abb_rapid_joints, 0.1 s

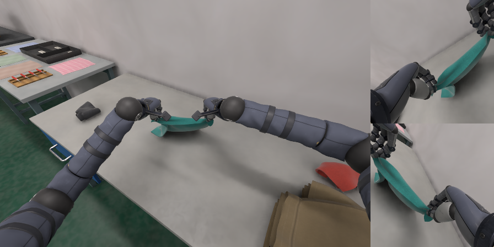R joints 77 36 -83 99 33 -61 59, 654 -96 955, 29 1 -96, 93 24 29, 0, tips 16 38 125, 20 54 126, 4 53 126, -12 47 122, -28 49 110. L joints 44 22 -36 101 19 -75 25, 653 118 955, 30 -1 -95, -93 23 -29, 1, tips 14 -41 123, 21 -57 125, 4 -56 125, -12 -50 122, -27 -52 109. Torso joints 670. Base. Head 0 42. Camera 134 0 1389, 74 0 -67, 0 -100 0
T_ROB_R: MoveAbsJ [77.0,36.0,-82.9,99.2,33.2,-60.5,59.5], vmax, fine, tool0;
T_ROB_R: g_MoveTo 0.1;
T_ROB_R: Set_thumb [16.1,38.4,124.8];
T_ROB_R: Set_index [20.1,53.9,126.4];
T_ROB_R: Set_middle [3.6,53.1,125.7];
T_ROB_R: Set_ring [-12.3,47.0,121.6];
T_ROB_R: Set_little [-28.0,49.3,109.6];
T_ROB_L: MoveAbsJ [44.5,22.3,-35.7,100.6,19.3,-74.9,25.4], vmax, fine, tool0;
T_ROB_L: g_MoveTo 0.5;
T_ROB_L: Set_thumb [14.3,-41.1,123.4];
T_ROB_L: Set_index [21.0,-57.4,125.5];
T_ROB_L: Set_middle [3.9,-55.8,125.4];
T_ROB_L: Set_ring [-12.2,-50.2,121.7];
T_ROB_L: Set_little [-27.1,-52.4,108.8];
Set_torso [670.3];
Set_base [0.0,0.0,0.0];
Set_head [0.0,41.9];

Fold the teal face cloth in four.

T_ROB_R: MoveAbsJ [76.3,36.8,-83.5,102.7,34.0,-63.4,60.6], vmax, fine, tool0;
T_ROB_R: g_MoveTo 0.0;
T_ROB_R: Set_thumb [16.5,55.7,118.4];
T_ROB_R: Set_index [19.8,41.4,121.7];
T_ROB_R: Set_middle [3.9,47.7,122.8];
T_ROB_R: Set_ring [-12.3,47.6,121.9];
T_ROB_R: Set_little [-27.9,49.2,109.6];
T_ROB_L: MoveAbsJ [42.1,23.7,-35.3,104.1,20.4,-77.6,26.2], vmax, fine, tool0;
T_ROB_L: g_MoveTo 0.0;
T_ROB_L: Set_thumb [17.0,-53.4,118.2];
T_ROB_L: Set_index [20.3,-48.0,122.7];
T_ROB_L: Set_middle [4.2,-51.2,123.3];
T_ROB_L: Set_ring [-12.2,-50.1,121.7];
T_ROB_L: Set_little [-27.0,-52.4,108.8];
